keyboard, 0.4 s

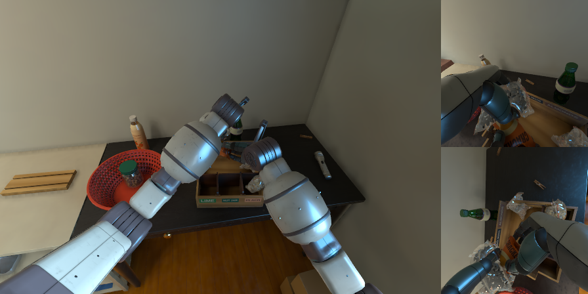R 33 560 608, -74 31 60, 55 79 27, 56, tips 22 20 153, 30 96 155, 6 97 154. L -16 544 676, 18 96 21, 78 -1 -63, 20, tips 21 -34 153, 29 -75 154, 6 -76 154. Base. Head 8 42. Camera 1532, 0 67 74, 100 0 0

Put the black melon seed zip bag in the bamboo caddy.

R> x12 thumb 0 5 0 index 0 -6 0 middle 0 -6 0 L> x15
